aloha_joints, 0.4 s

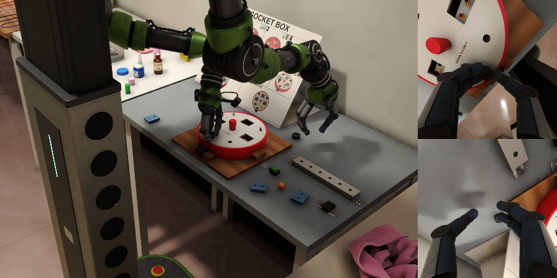R joints -12 7 69 -30 -52 -125, 530 -162 67, -6 3 -100, -87 49 7, 33, tips 0 -25 146, 12 24 146, -12 24 146. L joints -38 -9 88 35 -94 66, 271 -3 73, 4 1 -100, -87 -50 -4, 15, tips 0 17 145, 12 -16 147, -12 -15 147. Torso joints 816. Base. Camera -493 -922 836, 53 65 -55, 77 -63 1
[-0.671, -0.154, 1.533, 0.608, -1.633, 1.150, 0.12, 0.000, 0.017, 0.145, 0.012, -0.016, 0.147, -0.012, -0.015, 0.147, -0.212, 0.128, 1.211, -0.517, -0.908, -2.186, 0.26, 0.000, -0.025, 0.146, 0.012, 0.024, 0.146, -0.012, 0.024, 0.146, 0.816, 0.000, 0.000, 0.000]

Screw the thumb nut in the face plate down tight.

[-0.772, -0.064, 1.449, 0.317, -1.950, 0.541, 0.01, 0.000, 0.014, 0.144, 0.012, -0.013, 0.146, -0.012, -0.013, 0.146, -0.212, 0.126, 1.213, -0.517, -0.908, -2.186, 0.26, 0.000, -0.026, 0.146, 0.012, 0.025, 0.146, -0.012, 0.025, 0.146, 0.816, 0.000, 0.000, 0.000]
